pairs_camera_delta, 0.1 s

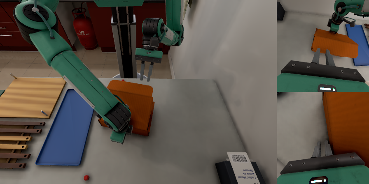R -69 200 588, 0 58 82, 24 -79 56, 14. L 30 -61 563, -14 96 23, -98 -17 9, 20. Base. Camera 619, 0 -58 -81

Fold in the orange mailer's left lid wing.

R: position x=+0 y=+0 z=+0 rotation rx=-0.4 ry=+0.0 rz=+0.0 | L: position x=-44 y=+15 z=-14 rotation rx=+8.7 ry=+4.5 rz=-0.2 | base forward=+0 left=+0 turn_left=+0.0
